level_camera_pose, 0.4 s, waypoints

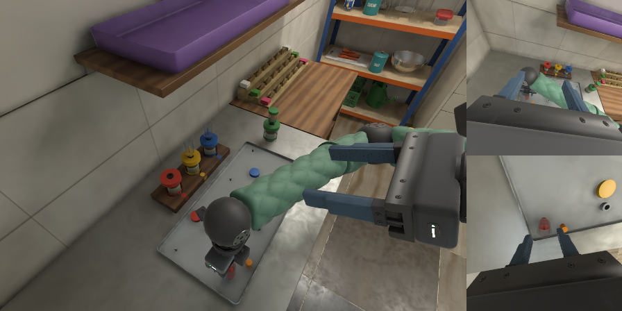R -14 620 223, 0 100 0, 54 0 84, 50. L 116 238 192, -72 47 50, 57 -1 82, 75. Base. Camera 725, -1 73 69, 100 1 0
R497655306500600500554500584050 L529560298428547550557499582075 B500500500

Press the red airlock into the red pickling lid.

R497657306501600500554500584050
